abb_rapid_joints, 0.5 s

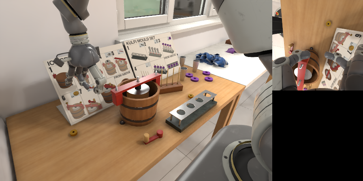R joints -13 32 -13 97 -11 69 -29, 598 28 192, -10 -2 -99, 99 12 -11, 42, tips 0 -34 158, 30 124 158, 0 31 160, -30 119 162. Torso joints 751. Camera 102 248 503, 63 -57 -52, -67 -74 -1
MoveAbsJ [-13.5,31.8,-13.4,96.8,-11.5,68.6,-28.6], vmax, fine, tool0;
g_MoveTo 42.1;
Set_thumb [0.0,-34.0,157.5];
Set_index [30.3,123.7,157.9];
Set_middle [0.0,31.4,160.0];
Set_ring [-30.3,118.8,162.1];
Set_torso [751.2];

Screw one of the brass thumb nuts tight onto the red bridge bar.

MoveAbsJ [-15.0,38.1,-5.0,96.2,-11.5,55.2,-46.7], vmax, fine, tool0;
g_MoveTo 42.3;
Set_thumb [0.0,-34.3,157.7];
Set_index [30.3,124.3,157.8];
Set_middle [0.0,31.4,160.2];
Set_ring [-30.3,121.3,159.6];
